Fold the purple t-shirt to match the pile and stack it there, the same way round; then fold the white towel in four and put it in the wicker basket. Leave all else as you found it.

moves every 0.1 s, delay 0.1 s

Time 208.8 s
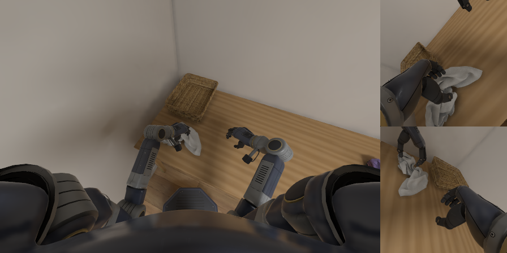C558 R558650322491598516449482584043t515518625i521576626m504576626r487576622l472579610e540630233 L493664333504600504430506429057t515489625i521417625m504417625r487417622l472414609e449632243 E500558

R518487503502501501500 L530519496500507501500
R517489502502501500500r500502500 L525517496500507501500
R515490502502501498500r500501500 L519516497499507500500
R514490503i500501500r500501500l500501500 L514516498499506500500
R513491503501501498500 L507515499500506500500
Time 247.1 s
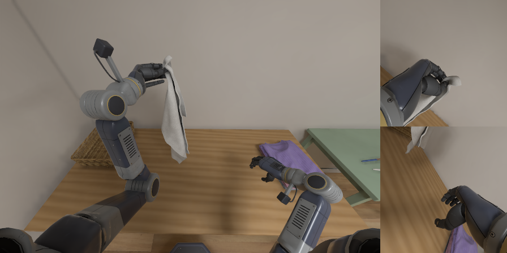C542 R582641326500597526450478584052t515513625i521580626m504580626r487580622l472583610e557637242 L480536364581504558558500419000t514454621i520439625m504439625r488443622l472442609e461612297 E500542

R492494504495502508500
R492494505495502509500t500501500l500499500
R491493505494502509500t500501500
R490493505494502509500m500499500r500499500l500498500
R489493505494503510500t500505499i500497499m500498499
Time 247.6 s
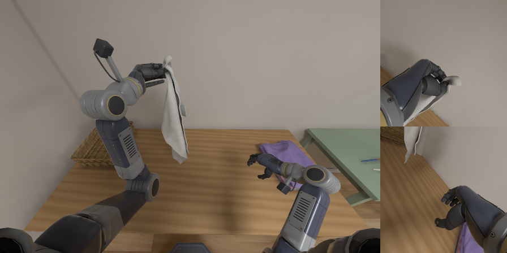C542 R577638328486598517456479587050t515514625i521579626m504579626r487580622l473581610e563637246 L480536364581504558558500419000t514454621i520439625m504439625r488443622l472442609e461612297 E500542

R487494506493503512500t500502500i500498500r500498500
R486494507492503512500t500504500i500497500m500498500l500499500
R486494507492503512500t500501500i500499500r500498500l500499500
R485495508492504513500t500504500i500498500m500499500l500498500
R483496509492504513500t499500500i500499500r500498500l500498500
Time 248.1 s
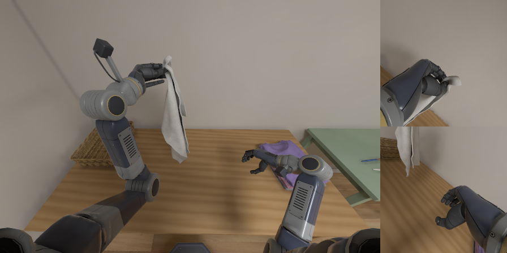C542 R570635332466594504465484592043t515518624i521576625m504576625r487577622l473580610e568635252 L480536364581504558558500419000t514454621i520439625m504439625r488443622l472442609e461612297 E500542

R482496509492504513500t500504500i500497500m500498500
R481496509492504514500t500499500i500499500m500501500r500498500l500498500
R481497510491504514500t500504500i500498500m500499500
R480499510491504515500t500499500i500499500r500498500l500498500
R479500510491504515500t500504500i500498500m500498500
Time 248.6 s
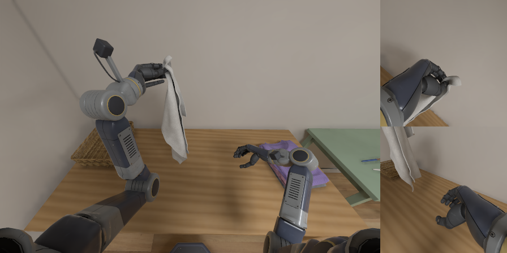C542 R559633337443582493476492597039t515521624i521573625m504576625r487575622l473577610e570634256 L480536364581504558558500419000t514454621i520439625m504439625r488443622l472442609e461612297 E500542

R479500510492504514500t500499500i500499500m500497500r500498500l500498500
R478500510495505513500t500503500i500498500m500499500
R477501510497506512500t500499500i500499500m500498500
R477502510499506511500
R476502509500506511500t500499500m500501500r500499500l500499500
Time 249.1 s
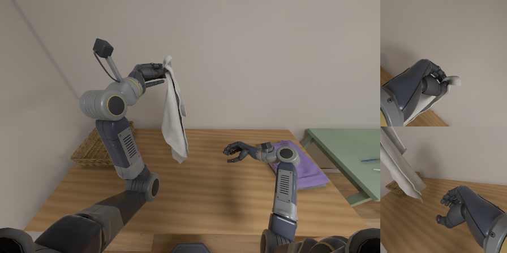C542 R547632343423563489485500599034t515523624i521571625m504573625r487573622l473574610e568634257 L480536364581504558558500419000t514454621i520439625m504439625r488443622l472442609e461612297 E500542

R475503510500507511500m500499500
R475504510500507510500m500499500r500499500
R475505510500506510500t500505499i500497499
R475505510500506510500t500502500i500499500m500498500r500499500l500499500
R476505510500506509500t500504500i500498500m500499500
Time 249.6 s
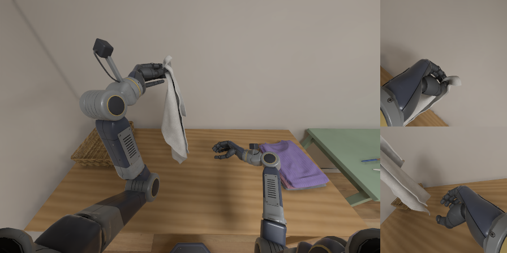C542 R533634350411546498497499600033t515523624i521570625m504571625r487571622l472573610e562636252 L480536364581504558558500419000t514454621i520439625m504439625r488443622l472442609e461612297 E500542

R477505509501505508500t500499500i500500501m500499500r500499500
R477505508501505508500t500499500m500499500
R478505508500505508500r500499500l500499500
R480505508500505508500
R481506508500505507500i500499499
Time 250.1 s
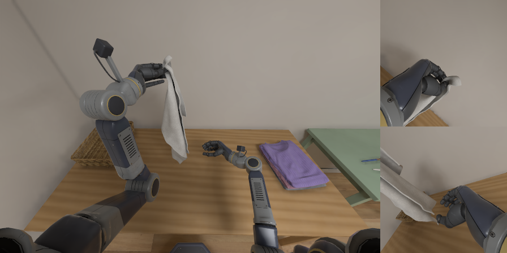C542 R520636356405531507507499600030t515524624i521569626m504570625r487570622l472572610e559637249 L480536364581504558558500419000t514454621i520439625m504439625r488443622l472442609e461612297 E500542

R482505507500504506500
R484504506500503505500
R491502503500502503500
R497500500
hold
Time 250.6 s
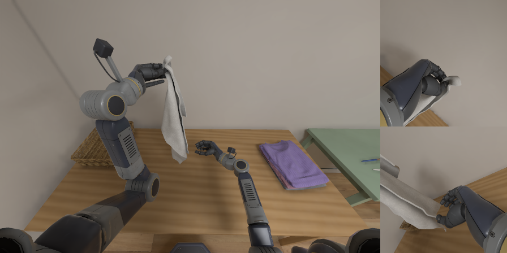C542 R511639360403521513513500599030t515524624i521568625m504569625r488570622l472572610e558637249 L480536364581504558558499419000t514454621i520439625m504439625r488443622l472442609e461612297 E500542

hold
R497500499
R493500500
R491501500
R490501500
R488501500
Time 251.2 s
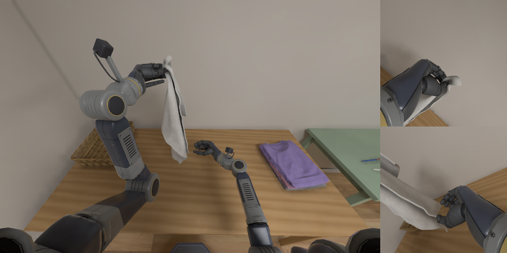C542 R509639360403521513513500599030t515524624i521568625m504569625r488570622l472572610e558637250 L480536364581504558558500419000t514454621i520439625m504439625r488443622l472442609e461612297 E500542

R488502500
R488502500
R488502501
R488502500
R489501500
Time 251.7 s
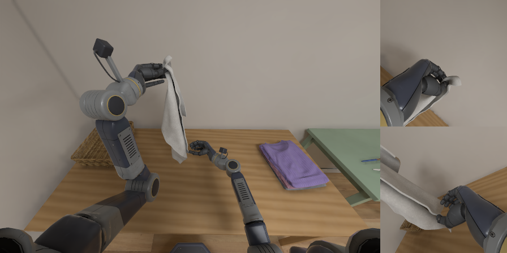C542 R502641361403521513513500599030t515524624i521568625m504569625r488570622l472572610e558637251 L480536364581504558558500419000t514454621i520439625m504439625r488443622l472442609e461612297 E500542

R491501500
R492501500
hold
R499499499
hold
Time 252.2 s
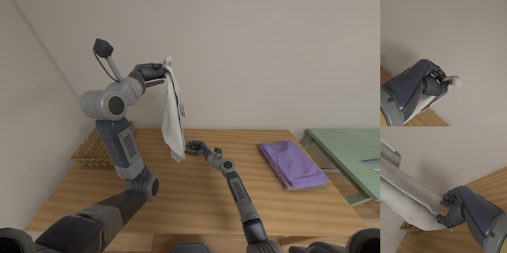C542 R498642362403521513513500599030t515524624i521568625m504569625r488570622l472572610e558636252 L480536364581504558558500419000t514454621i520439625m504439625r488443622l472442609e461612297 E500542

hold
hold
hold
hold
hold
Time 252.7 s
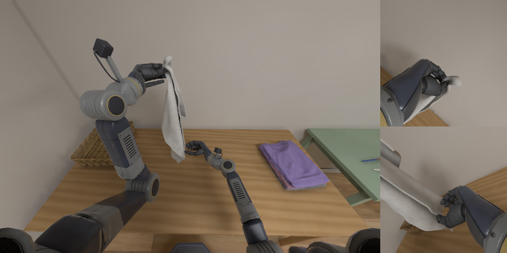C542 R498641361403521513513500599030t515524624i521568625m504569625r488570622l472572610e558636252 L480536364581504558558500419000t514454621i520439625m504439625r488443622l472442609e461612297 E500542

hold
hold
hold
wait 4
R501499499t500497500i500504500m500503500r500503500l500503500
R501499499500500501500t500495500i500506500m500505500r500505500l500505500
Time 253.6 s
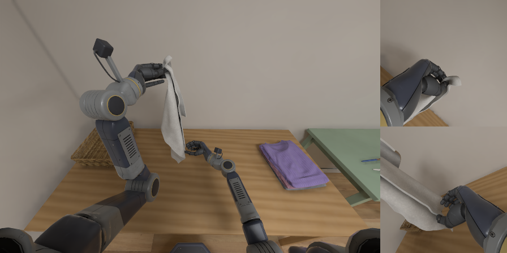C542 R498642361403521513513500599030t515524624i521568625m504569625r488570622l472572610e558636252 L480536364581504558558500419000t514454621i520439625m504439625r488443622l472442609e461612297 E500542

R501499499t500495500i500506500m500505500r500505500l500505500
R501499499t500496500m500504500r500504500l500504500
Rt500495500i500504500m500504500r500505500l500504500
R501499499
Rm500502500r500502500
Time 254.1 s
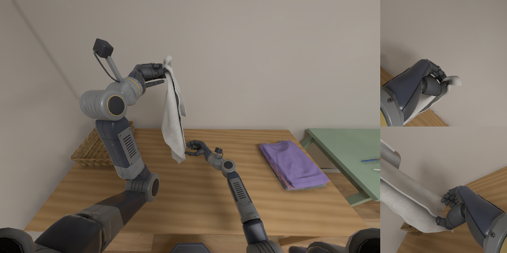C542 R498641361403520513513500599044t515518624i521576625m504576625r487577622l472579610e558636252 L480536364581504558558500419000t514454621i520439625m504439625r488443622l472442609e461612297 E500542

Rt500497500i500504500m500504500r500503500l500504500
R501499499t500497500r500503500
hold
hold
hold
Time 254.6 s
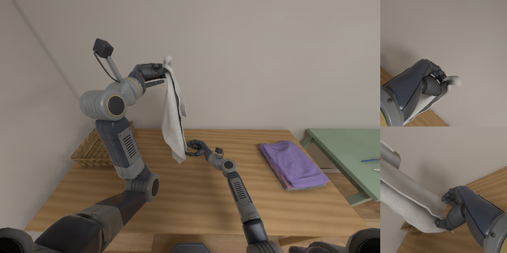C542 R499641362403520513513500599053t515513624i521581625m504581625r487581622l472584610e558636252 L480536364581504558558500419000t514454621i520439625m504439625r488443622l472442609e461612297 E500542

hold
R500500498
hold
hold
hold
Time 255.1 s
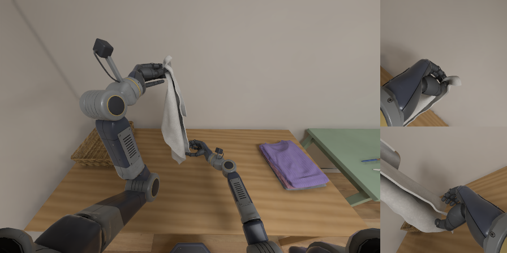C542 R499641361403520513513500599053t515513624i521581625m504581625r487581622l472584610e558636252 L480536364581504558558500419000t514454621i520439625m504439625r488443622l472442609e461612297 E500542

R500499499
hold
Rt500502500i500498500m500498500r500498500l500499500
Rt501505500m500499500r500494500l500494500
R500499498500500499500t500502500m500499500r500498500l500500499
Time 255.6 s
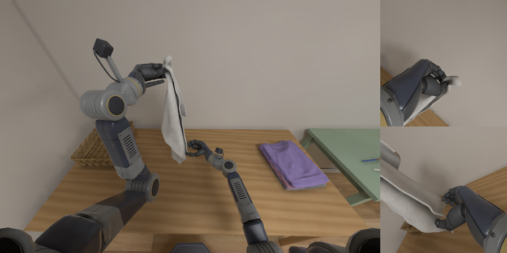C542 R499641361403520513513500599053t515513624i521581625m504581625r487581622l472584610e558636252 L480536364581504558558500419000t514454621i520439625m504439625r488443622l472442609e461612297 E500542

Rt500504500i500498500m500499500r500496500l500495499
Rt501513498i500493499m500496499r500497500
Rt500500501i500500501m500499500r500498500l500497500
Rt500507499i500496500m500497500r500497500l500497500
Rt500498501i500499501m500499501r500499500l500499500
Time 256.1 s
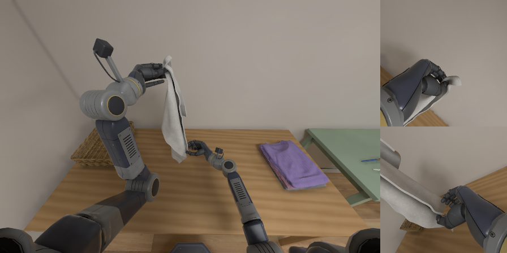C542 R499641361403521513513500599039t515523624i521575625m504578625r487575622l472577609e558636251 L480536364581504558558500419000t514454621i520439625m504439625r488443622l472442609e461612297 E500542

R500499498t500503500i500498500m500499500r500497500l500497500
Rt501510498i500495499m500497499r500497500l501497500
Rt500498500i500499500m500497500r500501500l501501500
Rt499497500i500499500r500499500l500499500
Rt499496501i500502501r500498500l500498500
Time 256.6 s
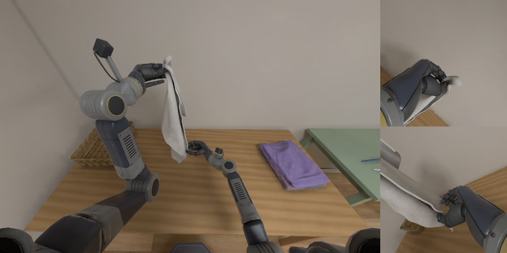C542 R499641361403521513513500599030t516528623i521571625m504574625r487572622l473574609e558636251 L480536364581504558558500419000t514454621i520439625m504439625r488443622l472442609e461612297 E500542

Rt500504500i500498500r500496500l500496500
Rt500500501i500498500m500498500r500499500l500500501
R500499498t500503500i500497500r500497500l500497500
Rt500501500r500499500l500499500
R499500498t500504499i500498500m500499500r500497500l500496500
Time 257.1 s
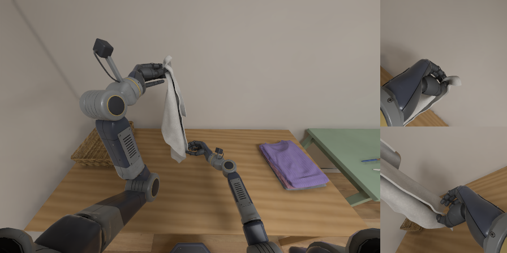C542 R499641361403521513513500599031t515525625i521570625m504572625r487569622l472572609e558637251 L480536364581504558558500419000t514454621i520439625m504439625r488443622l472442609e461612297 E500542

Rt501511497i500494498m500497499r500497500l500497500
Rt500499500i500499500m500499500r500499500l500499500
R500499499t500503500i500497500m500499500r500498500l500498500
Rt499495502i500501501r500499500l500499500
R500499498t500498501i500498500m500496500
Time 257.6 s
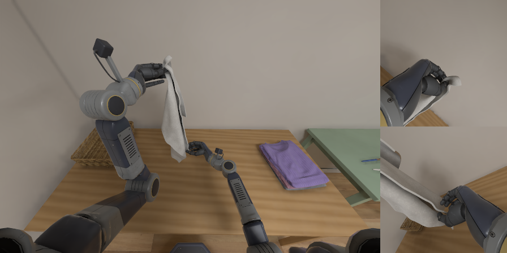C542 R499641361403521513513500599024t515530623i521567625m504570625r488566622l472568609e558637251 L480536364581504558558500419000t514454621i520439625m504439625r488443622l472442609e461612297 E500542

Rm500496500l500501500
Rt500504499i500498500m499500500r500497500l500498500
Rt501513496i500494498m500499499l500497500
Rt500502500i500498500m500495500r500498500l500498500
R499499499t500504499i500498500m500498500r500498500l500498500
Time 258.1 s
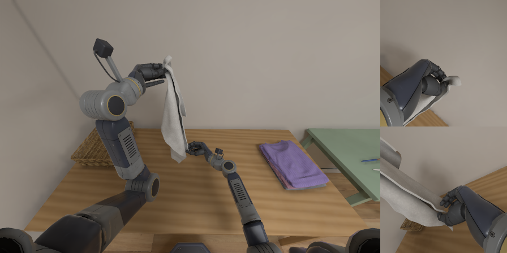C542 R499641361403521513513500599017t515533623i521563625m504568625r488563622l472565609e558637251 L480536364581504558558500419000t514454621i520439625m504439625r488443622l472442609e461612297 E500542

Rt499494502i500502501m500500501r500501500l501500500
Rt500500501i500499500m500499500r500497500l500497500
Rt501509497i500495498m500496499l500497500
R500500498t500501500i500497500m500495500r500498500l500499500
Rt500505499i500498500m500499500r500498500l500498500
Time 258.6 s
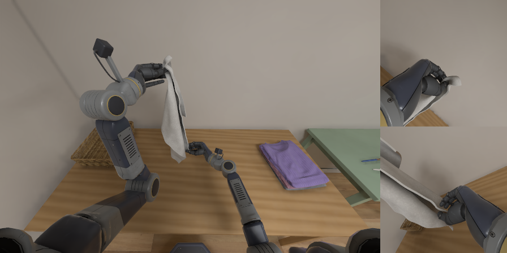C542 R498641361403521513513500599011t515536623i521560624m504563625r488560622l472562609e558637251 L480536364581504558558500419000t514454621i520439625m504439625r488443622l472442609e461612297 E500542

Rt501511496i500495498m500498499
Rt502522491i499489496m500495498r500498500l500497500
Rt503524488i499487495m500493497r500498500
R499499498t503525487i499486494
Rt504525487i500484494m501494498r500498500l500499500
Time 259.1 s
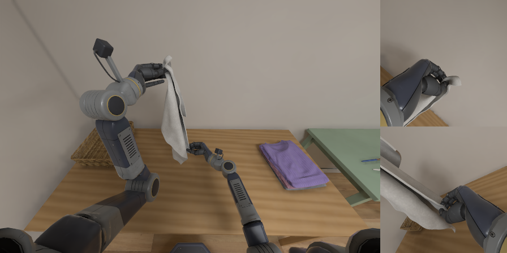C542 R499642360403521513513500599000t515543621i520558624m504558623r488557622l472559609e558637251 L480536364581504558558500419000t514454621i520439625m504439625r488443622l472442609e461612297 E500542

Rl500499500
Rt504525487i499483494l500498500
Rt504525486i498483493m500493497r500498500l500498500
Rt504525486i498482493
Rt505525486l500499500
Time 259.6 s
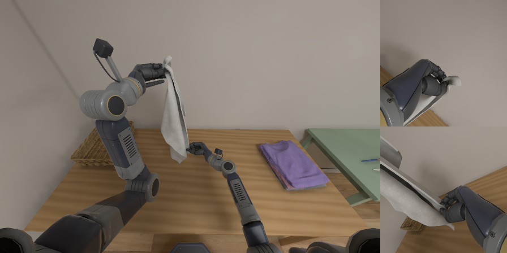C542 R498641360403521513513500599000t515545621i522557625m504557624r488555622l472557609e558637250 L480536364581504558558500419000t514454621i520439625m504439625r488443622l472442609e461612297 E500542

Rm501492497r500499500
Rt505526486l500499500
Ri498482492r500499500
Rl501499500
Rt504526485m500491496r500499500
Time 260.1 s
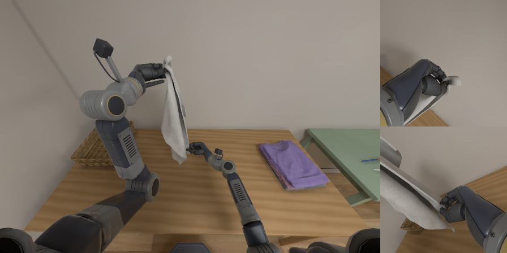C542 R498641360403521513513500599000t515546621i524557625m504557624r488553622l472555609e558637250 L480536364581504558558500419000t514454621i520439625m504439625r488443622l472442609e461612297 E500542

Rl500499500
Rt504526485
hold
hold
hold
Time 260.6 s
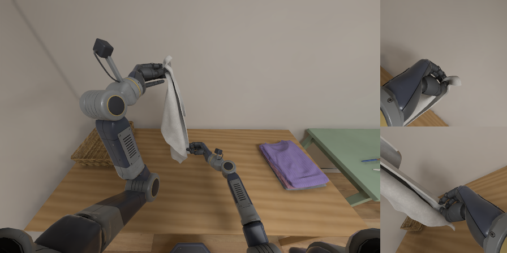C542 R498641360403521513513500599000t516546621i526556625m503557624r488552622l472554609e558637250 L480536364581504558558500419000t514454621i520439625m504439625r488443622l472442609e461612297 E500542

hold
hold
hold
hold
hold
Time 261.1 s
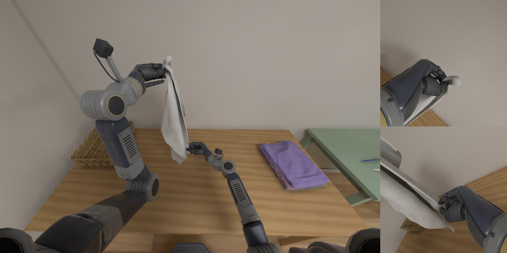C542 R498641360403521513513500599000t516546621i526556625m503557624r488552622l472554609e558637250 L480536364581504558558500419000t514454621i520439625m504439625r488443622l472442609e461612297 E500542

hold
hold
hold
hold
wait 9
R504499500501500498500 L497501500499499500500
